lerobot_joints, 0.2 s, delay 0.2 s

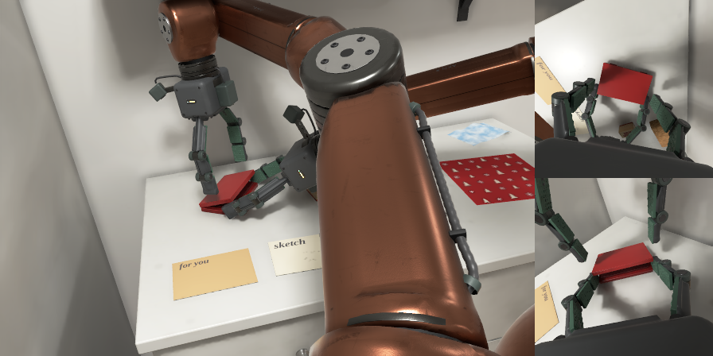R joints 120 35 -101 77 -77 15 -167, 751 230 877, 46 71 -53, 84 -54 0, 109. L joints 130 6 124 45 -108 -102 37, 767 255 919, -6 -10 -99, 84 -55 0, 117. Torso joints 168. Camera 71 301 1282, 86 -15 -48, -22 -97 -8
{"right_j1.pos": 119.9, "right_j2.pos": 34.6, "right_j3.pos": -100.6, "right_j4.pos": 76.9, "right_j5.pos": -77.3, "right_j6.pos": 15.5, "right_j7.pos": -167.4, "right_grip.pos": 79, "left_j1.pos": 130.5, "left_j2.pos": 6.3, "left_j3.pos": 123.9, "left_j4.pos": 44.5, "left_j5.pos": -108.0, "left_j6.pos": -101.7, "left_j7.pos": 37.0, "left_grip.pos": 85, "t1.pos": 167.6}

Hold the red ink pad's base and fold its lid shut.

{"right_j1.pos": 120.6, "right_j2.pos": 34.3, "right_j3.pos": -101.6, "right_j4.pos": 76.9, "right_j5.pos": -78.1, "right_j6.pos": 14.9, "right_j7.pos": -165.6, "right_grip.pos": 76, "left_j1.pos": 131.2, "left_j2.pos": 6.5, "left_j3.pos": 124.3, "left_j4.pos": 44.2, "left_j5.pos": -108.7, "left_j6.pos": -102.0, "left_j7.pos": 37.3, "left_grip.pos": 49, "t1.pos": 168.0}
